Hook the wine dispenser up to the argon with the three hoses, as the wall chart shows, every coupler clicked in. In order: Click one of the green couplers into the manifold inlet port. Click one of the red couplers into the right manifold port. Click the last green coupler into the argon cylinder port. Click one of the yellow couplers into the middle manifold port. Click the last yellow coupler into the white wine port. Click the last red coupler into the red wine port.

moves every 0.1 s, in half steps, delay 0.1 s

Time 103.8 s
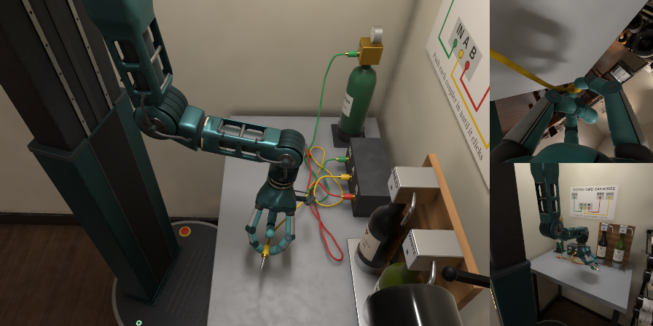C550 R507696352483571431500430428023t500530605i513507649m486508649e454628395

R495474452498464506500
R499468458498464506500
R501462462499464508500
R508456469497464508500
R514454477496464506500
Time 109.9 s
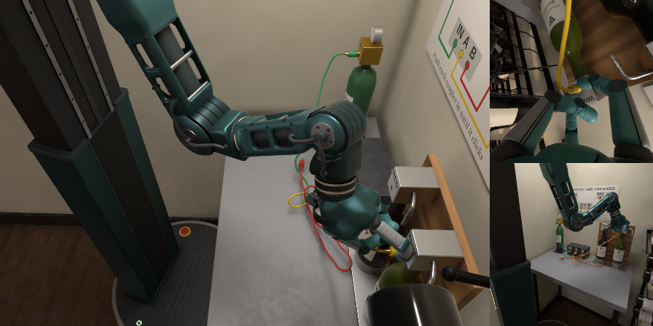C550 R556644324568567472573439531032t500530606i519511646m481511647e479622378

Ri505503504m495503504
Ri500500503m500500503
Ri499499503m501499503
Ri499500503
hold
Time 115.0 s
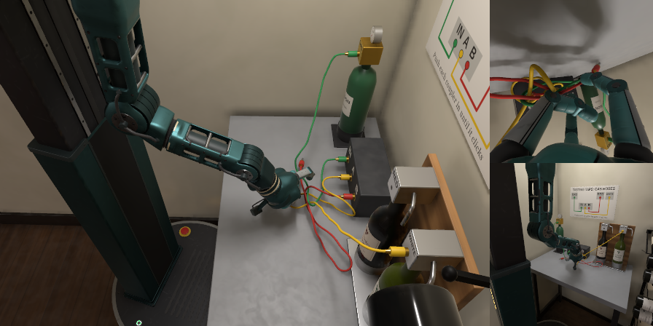C550 R533705406556560558483440578030t500530607i518510652m482510652e441628397

Ri485491492m515491492
Ri486492491m514492491
Ri486492490m514492490
Ri486492490m514492490
Ri486492490
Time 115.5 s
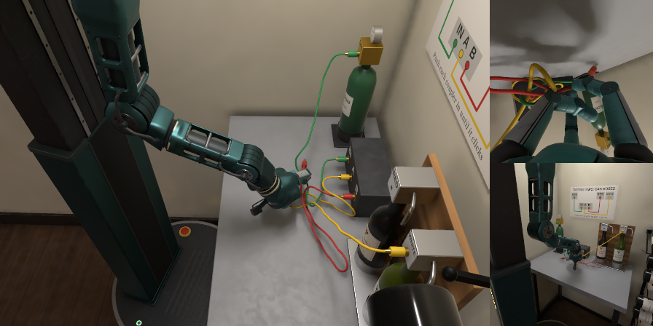C550 R533705406555560558483440578016t500530607i508505647m492504646e441628397

hold
Rt500499498
Rt500499497
hold
hold
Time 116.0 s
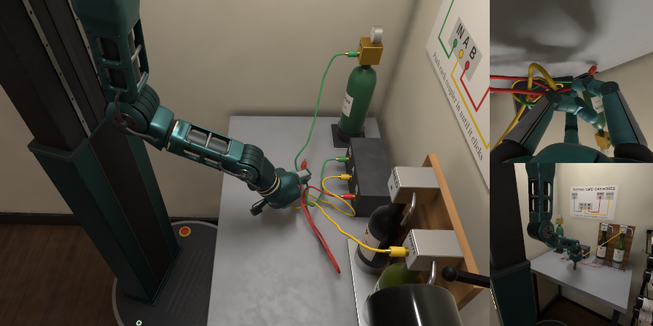C550 R533705406555560558483440578015t500529604i508505647m492504646e441628397

hold
Rt500500501
hold
Rt500501502
Rt500501502
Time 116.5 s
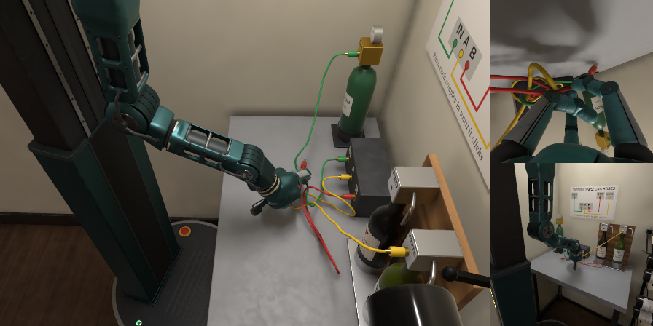C550 R533705406555560558483440578015t500529605i508505647m492504646e441628397

R500496500
R498490496500498502500t500499498
R493480490502496504500
R491466487502496506500
R489456483503494508500
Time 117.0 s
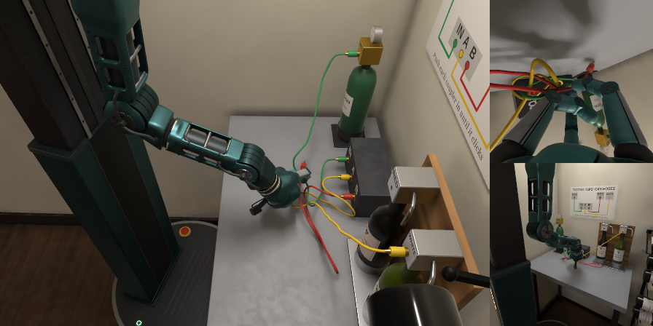C550 R531701405553561559483439577015t500529604i508505647m492504646e439628398

R486450477503492510500
R486450473503492512500
R486452469503494516500t500501501
R482456469503494520500t500501502
R474460472504492524500t500501502
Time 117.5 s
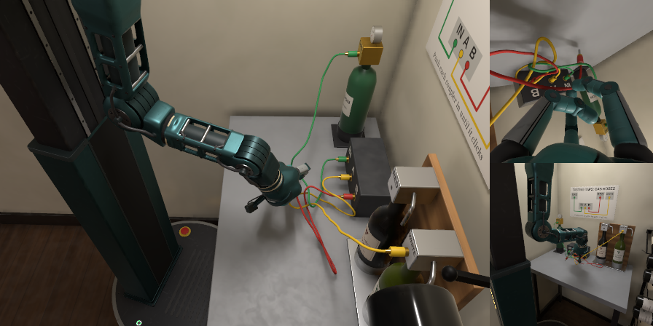C550 R527688397541565564487435575015t500529605i508505647m492504646e441628400

R465466480504490528500
R455474489506490532500t500499498i486492490
R452486503504490534500
R453498517504492532500
R458504525502492526500
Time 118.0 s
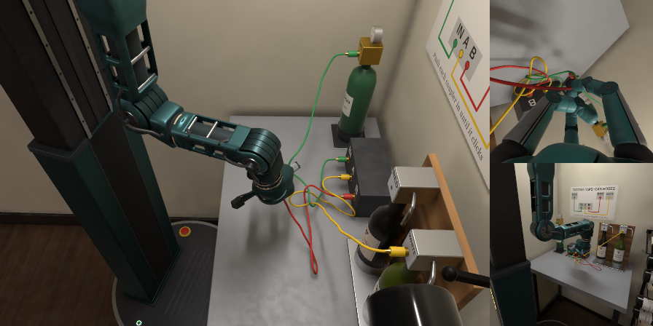C550 R515683397518570569500430571014t500529604i508505647m493504646e445628398

R465506522502494522500
R477504516501496516500
R487502511503496510500t500501501
R492500507t500501502
Rt500501502
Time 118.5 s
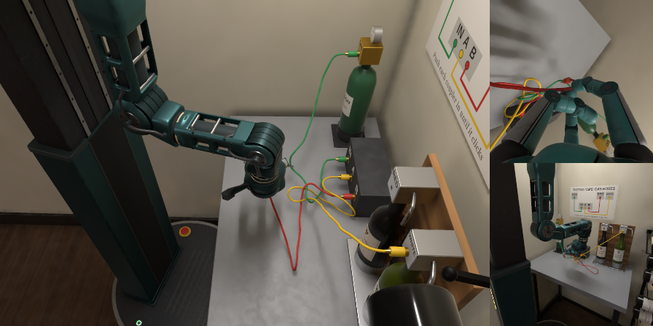C550 R509683401506571571506429570015t500529605i508505647m493504646e445628398

hold
Rt500499498
hold
hold
hold
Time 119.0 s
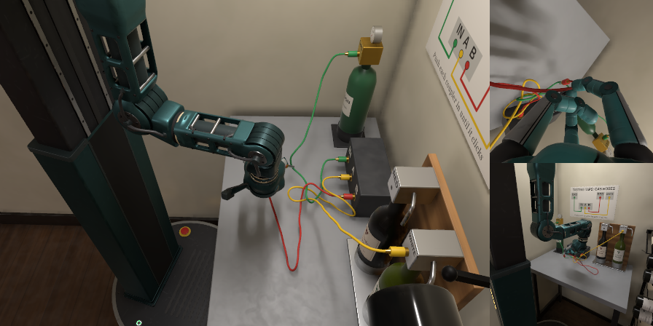C550 R509683401506571571505429570014t500529604i508505647m493504646e445628398

hold
Rt500501501
hold
Rt500501502
R498502498t500500502
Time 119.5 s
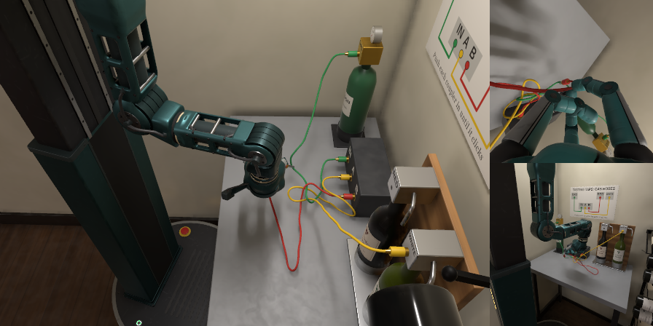C550 R509683401506571571505429570015t500529605i508505647m493504646e445628398

R494502494t500500501
R487504489t500499498
R479508481
R476520476
R478534475
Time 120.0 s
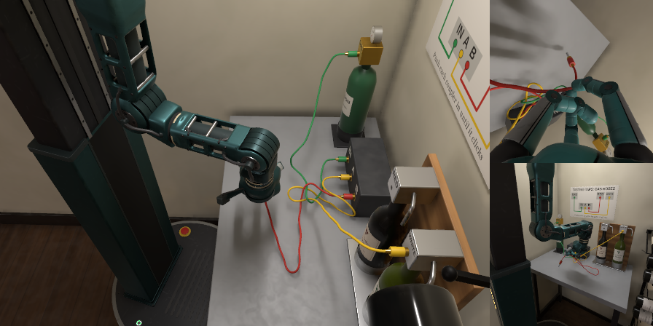C550 R505686397506570571505429570014t500529604i508505647m493504646e444628399

R484544477
R488548479
R493550480t500501501
R493550480t500501502
R492550478t500501502
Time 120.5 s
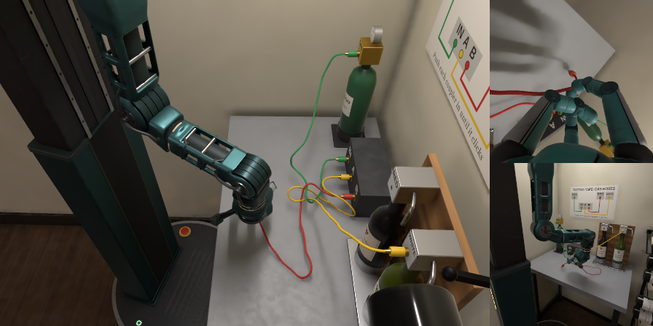C550 R501698392506570571505429570015t500529605i508505647m493504646e446628399

R496550476
R498548476t500499498m513492490
R498546476
R496542478
R499534482
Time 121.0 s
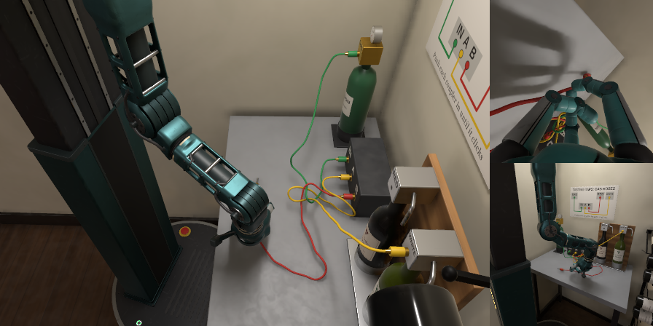C550 R500711386506570571505429570014t500529604i508505647m493504646e452628395

R499524488
R499516492
R498512494t500501501
R500508496t500501502i486492490
R500504498
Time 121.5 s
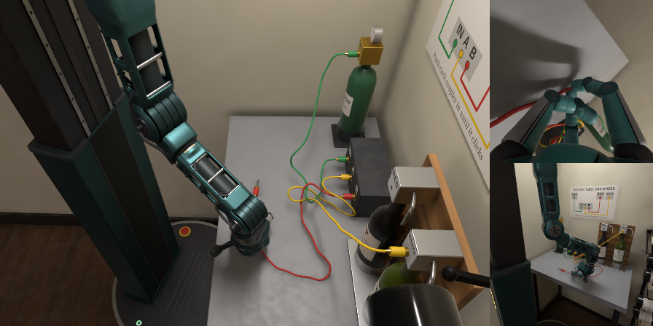C550 R500716383506570571505429570014t500529605i508505647m493504645e455628392

R500502498t500500501
Rt500499498
hold
hold
Ri514508505m487508507
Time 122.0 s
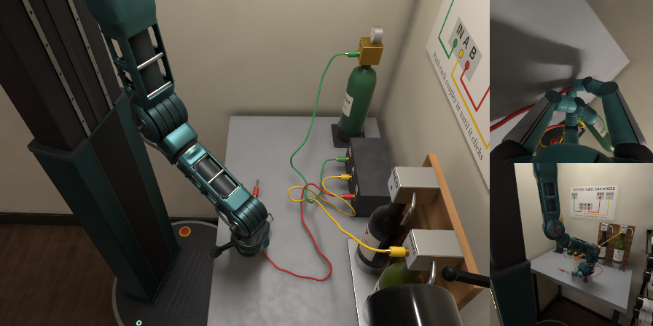C550 R500716383506571571505429570014t500529604i508505647m493504645e455628392

Ri513508505m486508507
Rt500501501i513508505m486508506
Ri508505502m491505502
Rt500501502m495503501
Rt500500502
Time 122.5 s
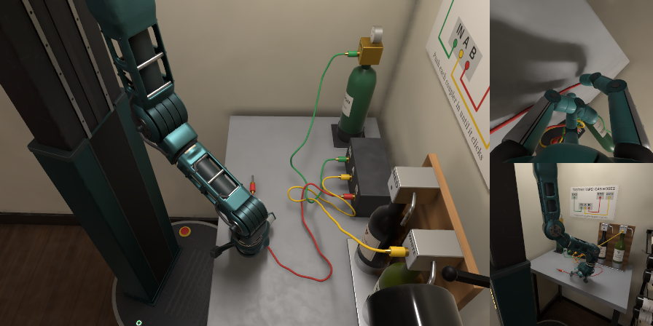C550 R500716383506571571505429570037t500529605i522513652m478513652e455628392

hold
hold
hold
hold
hold
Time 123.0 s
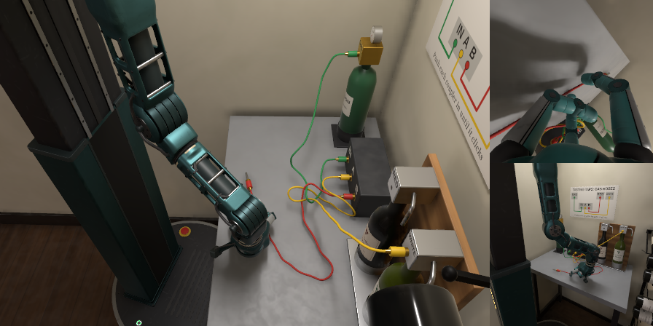C550 R500716383506571571505429570039t500529607i523513652m477513653e455628392

hold
hold
hold
hold
R500490502
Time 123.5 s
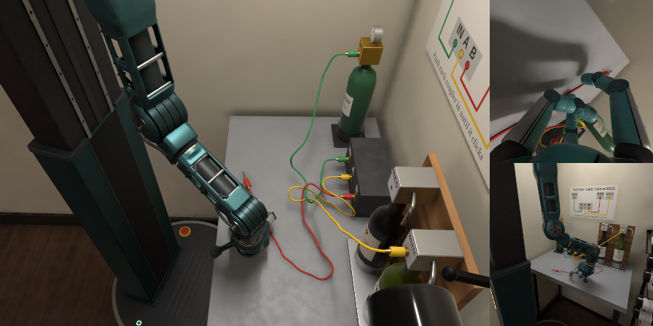C550 R500716383506571571505429570039t500529607i523513652m477513653e455628392

R500478504
R499462514500498502500
R496448528500494502500
R494450555500490500500
R491460577502488500500
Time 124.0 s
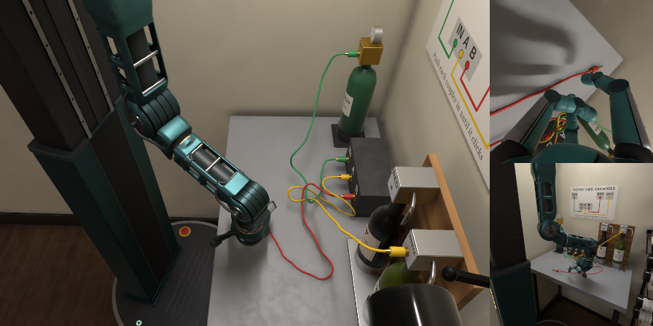C550 R500706389503571570503430571039t500529607i523513652m477513653e448628397

R488468587502488500500
R488476583502488500500
R491494569502490500500
R494512553502492500500
R496520532502494500500
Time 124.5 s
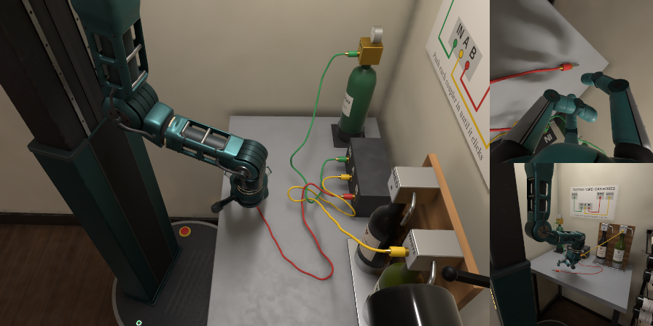C550 R497702409496571570496430571039t500529607i523513652m477514653e439627399

R499518514502496500500
hold
R500504500
hold
R500500500
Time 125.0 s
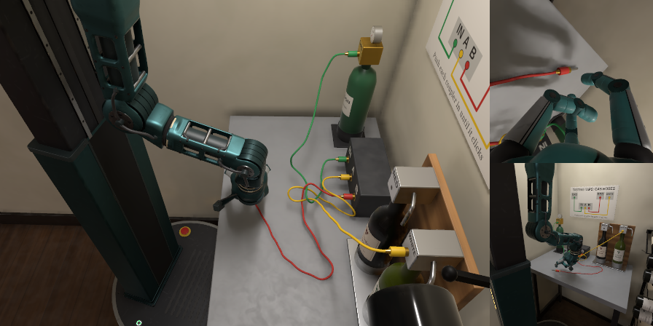C550 R497705411495571571495429570039t500529607i523513652m477514653e440628399

hold
R500508502
R500520506
R499536510
R499546510500498500500
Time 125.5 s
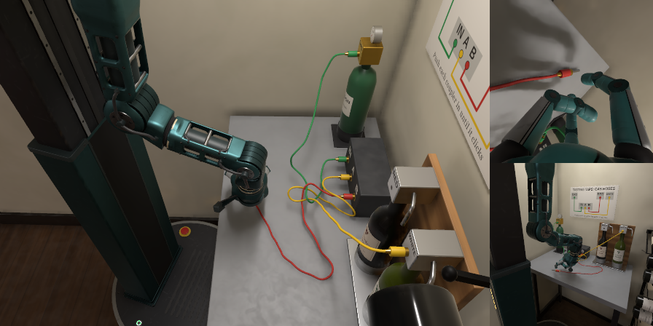C550 R497709412495571571495429570039t500529607i523513652m477514653e441628398

R498542506
R500532502
R500522500
R500512500
R500504500
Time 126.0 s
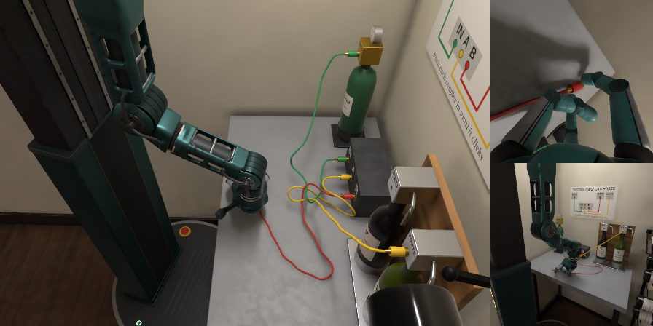C550 R497717413494570571494429570039t500529607i523513652m477514653e445628397

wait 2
Ri493496501m507496501
Ri485491493m516491493
Ri485491493
Ri485491492m515491492
Ri486492491m515492491
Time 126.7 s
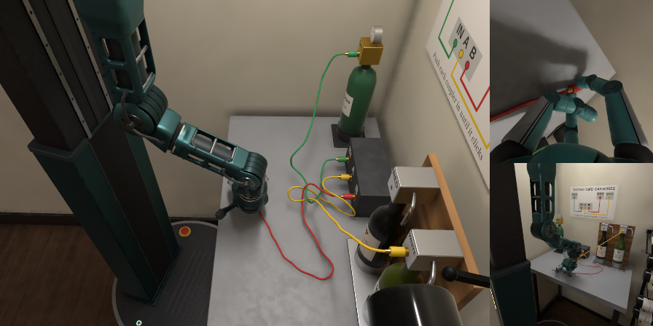C550 R497717413494571571494429570024t500529607i514508649m486508649e445628397

hold
Ri486492491m514492491
hold
Rt500500498
hold
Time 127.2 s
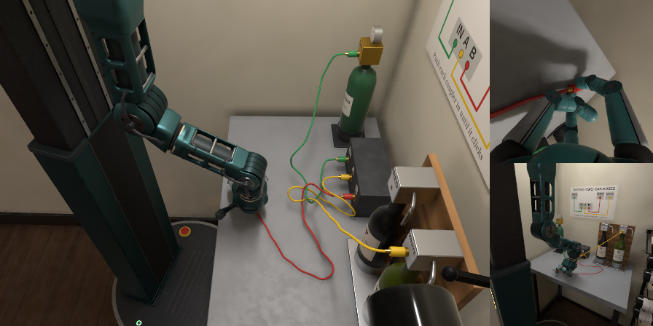C550 R497717413494571571494429570023t500529606i514508649m487507649e445628397

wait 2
R500492500
R500480498500502500500
R500464498500508496500
R502452496500516494500
R507444491498524496500
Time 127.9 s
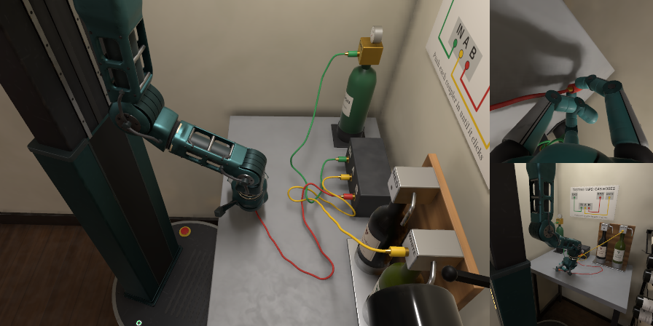C550 R497711412498571570496430571023t500529605i514508649m487507649e439628398

R517442483496532498500
R526444474494536500500
R534446468492536503500
R538448465492536503500
R538450465492536501500
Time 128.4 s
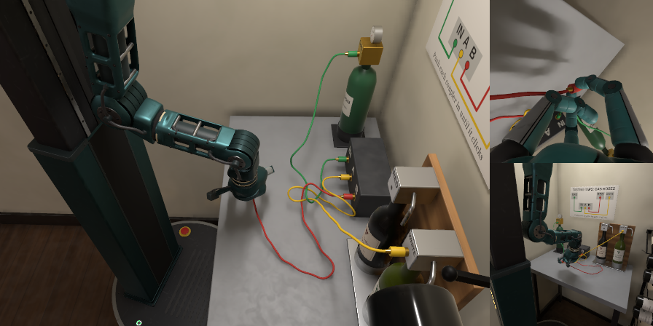C550 R504696406519575563517434573023t500529605i514508649m487507649e434627401

R538448465490536499500
R538448465490536497500
R538450465489536493500
R538450465487536491500
R536452463487534489500
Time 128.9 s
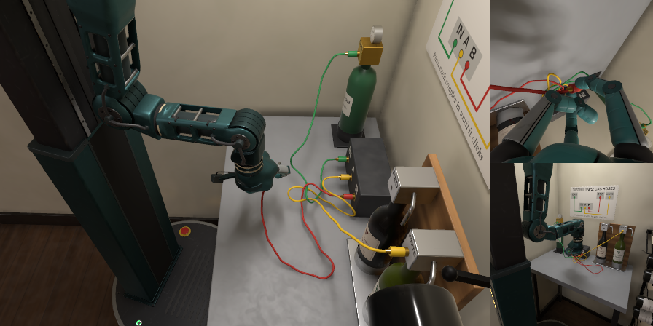C550 R514683396540579546539440569023t500529605i514508649m487507649e434627400

R533454462487532487500
R529458460485532487500
R529460460485532487500
R527462458485532485500
R527462458485532483500
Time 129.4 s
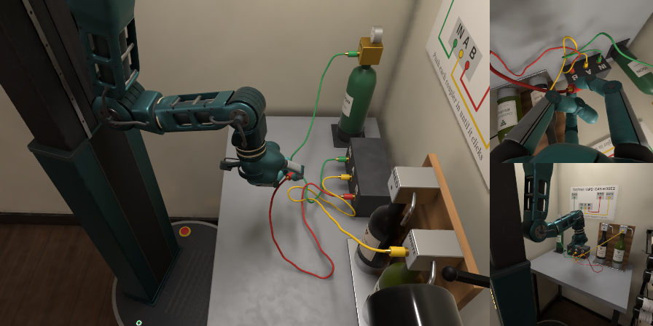C550 R523671384559578520553443563023t500529605i514508649m487507649e435627399

R527464462483530481500
R526464464483528481500
R524466464483528481500
R524468466482528479500
R526468466482528479500
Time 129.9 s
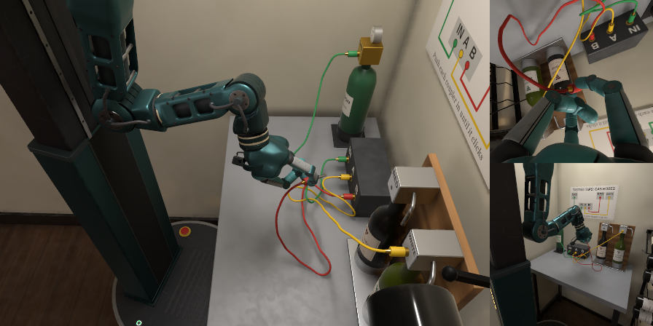C550 R530661373573568490560443556023t500529605i514508649m487507649e434627398

R526468464483530483500
R529466462485532489500
R534466464486532495500
R536472471488528499500
R533480480490522501500
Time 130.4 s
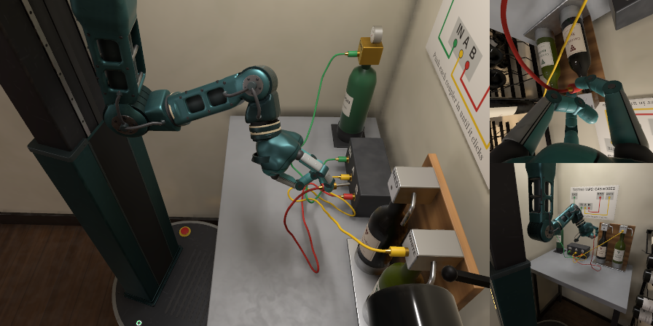C550 R537652363573556461568444547023t500529605i514508649m487507649e445628396

R525488488494516500500
R516494493496510500500
R506498498
hold
R500500500500500500500
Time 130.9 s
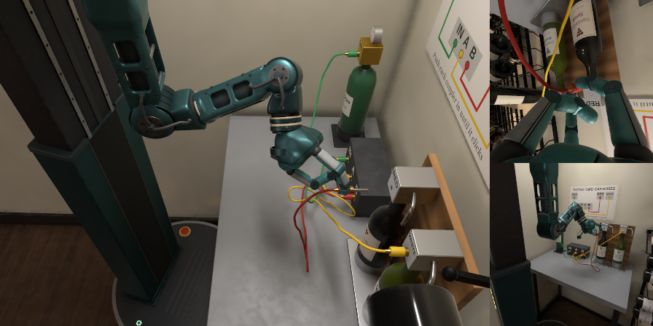C550 R542650360568554451573446542023t500529605i514508649m487507649e452628395

hold
hold
R504494498500502500500
R508486493500502498500
R515476489500504496500
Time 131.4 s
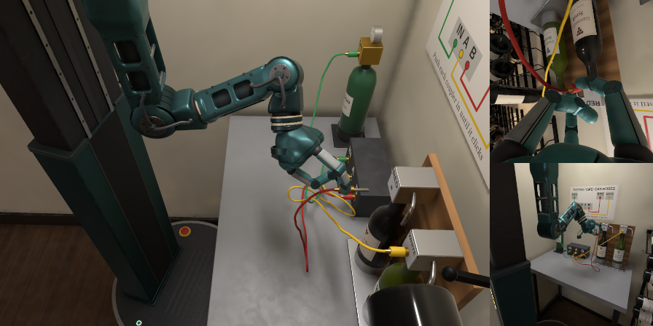C550 R543649359568554450573446541023t500529605i514508649m487507649e453628395

R523470486500506496500
R527474488500506498500
R530486494500504498500
R530494498
R528498498
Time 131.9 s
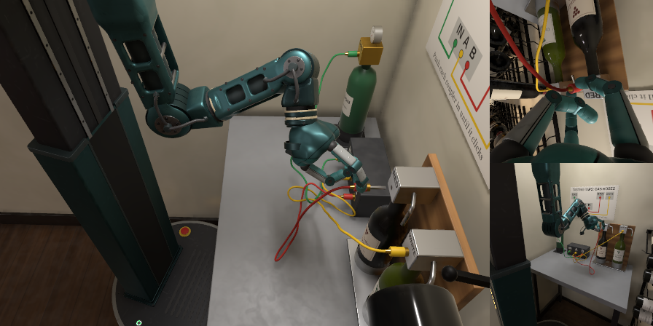C550 R550644357567552448573444539023t500529605i514508649m487507648e462628395

R528498498
R528500500
R528500500
R530498500
R532500498
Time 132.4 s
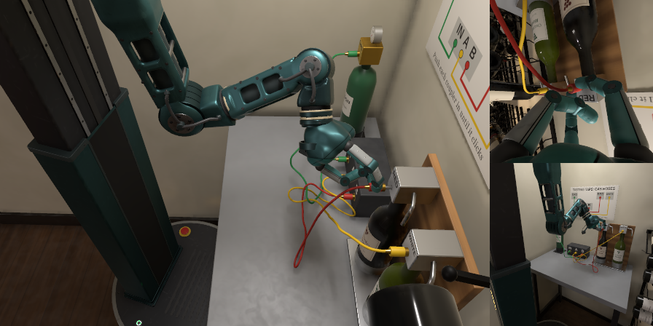C550 R556644356567553448574444538023t500529605i514508649m488507648e468627395

R538500497
R538500497t500500502
R534500498
hold
R524500498t500500498
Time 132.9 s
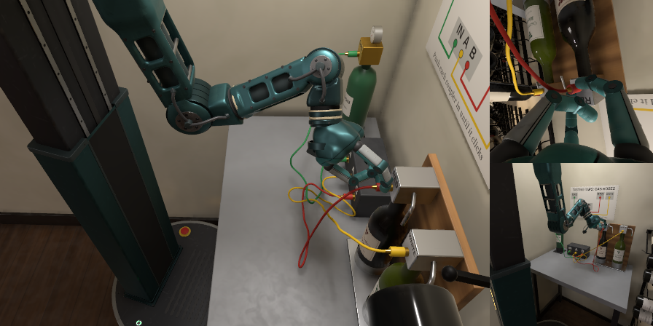C550 R559644356567553447574445538023t500529607i514508648m488507647e472626395

R516500499t500500497
R506498500
R500498500
R496500500
R496500500
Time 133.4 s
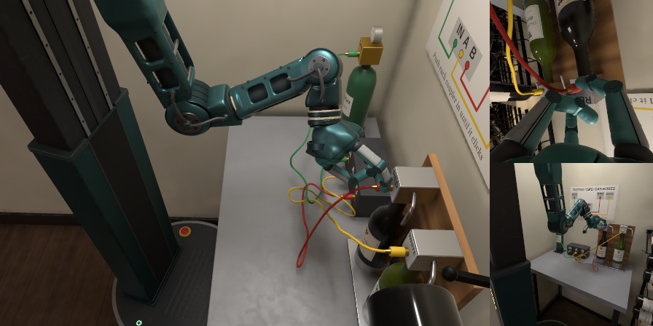C550 R558644356567552448573444539023t500529604i514508649m488507648e470626395

hold
Rt500500502
Rt500500503
Rt500500502
Rt500500498
